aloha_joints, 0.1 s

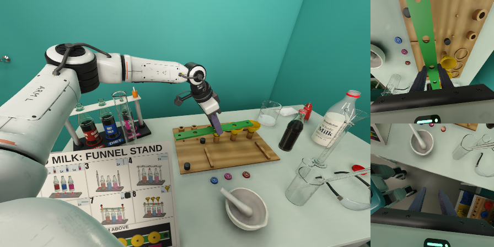R joints 126 58 -113 127 108 -74 10, 377 -190 197, 12 17 -98, 81 -59 0, 42. L joints 109 44 -117 79 -70 54 -9, 628 244 148, 34 -26 -90, 62 79 1, 35. Torso joints 391. Base. Head 36 35. Camera 141 52 527, 66 48 -57, 59 -81 0
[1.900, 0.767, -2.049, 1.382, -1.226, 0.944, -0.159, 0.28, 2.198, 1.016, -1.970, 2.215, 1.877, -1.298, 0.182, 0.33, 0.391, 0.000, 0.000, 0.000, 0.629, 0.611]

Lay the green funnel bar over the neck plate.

[1.963, 0.871, -2.037, 1.389, -1.220, 1.037, -0.202, 0.20, 2.198, 1.015, -1.970, 2.215, 1.876, -1.299, 0.183, 0.33, 0.391, 0.000, 0.000, 0.000, 0.629, 0.612]
